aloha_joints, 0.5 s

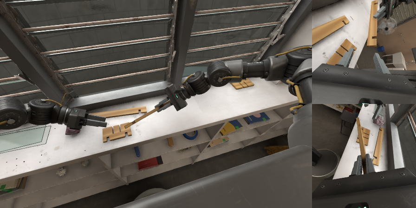R joints 86 52 -108 115 -24 13 -150, 474 -131 131, 5 80 -60, 83 30 47, 12. L joints 93 46 -123 108 -10 29 -78, 464 118 136, -13 -86 -50, -79 -21 57, 60. Torso joints 925. Base. Camera 123 -21 615, 61 -17 -78, -27 -96 0
[1.623, 0.810, -2.146, 1.892, -0.170, 0.503, -1.355, 0.55, 1.501, 0.905, -1.882, 2.006, -0.410, 0.219, -2.614, 0.10, 0.925, 0.000, 0.000, 0.000]

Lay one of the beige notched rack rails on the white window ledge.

[1.763, 0.588, -2.202, 1.702, -0.496, 0.468, -1.790, 0.55, 1.553, 1.032, -1.944, 1.695, -0.538, 0.598, -2.563, 0.00, 0.923, 0.000, 0.000, 0.000]
